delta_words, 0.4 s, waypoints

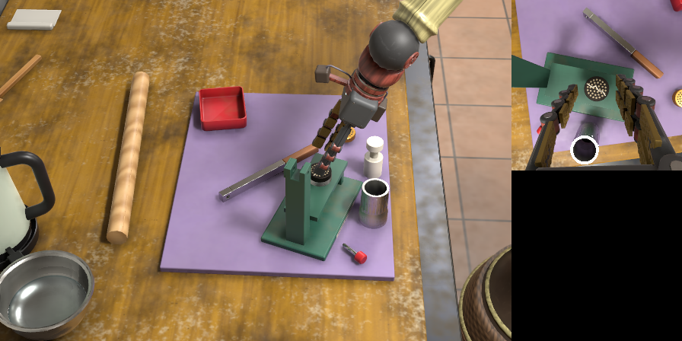R 97 1078 1179, -38 92 7, 18 0 98, 58. Camera 1224, -2 69 73, 100 3 0

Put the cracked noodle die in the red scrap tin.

R left 1 down 24 near 1 tipaway 0
